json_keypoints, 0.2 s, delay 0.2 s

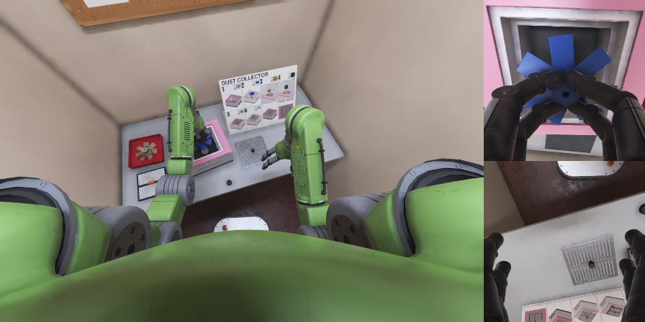R 347 -175 1032, 0 0 -100, 0 100 0, 126, tips 18 -74 147, 18 74 147, -18 74 147, -18 -74 147. L 523 184 956, 0 0 -100, -37 93 0, 0, tips 20 7 144, 18 -8 145, -18 -8 144, -18 12 145. Base. Camera 92 -3 1621, 41 -2 -91, -5 -100 0
{"right": {"points": [347.0, -175.1, 1152.4, 346.8, -248.1, 1032.4, 346.9, -102.0, 1032.4], "thumb": [18.4, -73.8, 146.7], "index": [18.4, 73.7, 146.7], "middle": [-18.4, 73.7, 146.7], "ring": [-18.4, -73.7, 146.7]}, "left": {"points": [523.0, 183.5, 1076.3, 519.6, 193.2, 956.4, 526.9, 174.5, 956.3], "thumb": [20.1, 6.7, 143.7], "index": [18.4, -8.1, 144.5], "middle": [-18.4, -8.3, 144.3], "ring": [-18.4, 11.8, 144.9]}, "base": [0.0, 0.0, 0.000]}

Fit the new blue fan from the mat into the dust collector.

{"right": {"points": [347.2, -175.0, 1152.3, 347.2, -248.0, 1032.3, 347.2, -101.9, 1032.3]}, "left": {"points": [524.7, 182.6, 1030.7, 521.3, 192.2, 910.7, 528.6, 173.6, 910.7], "thumb": [18.3, -6.2, 137.2], "index": [18.4, 14.4, 132.2], "middle": [-18.4, 13.6, 132.2], "ring": [-18.4, -12.3, 132.1]}, "base": [-0.1, -0.2, 0.001]}
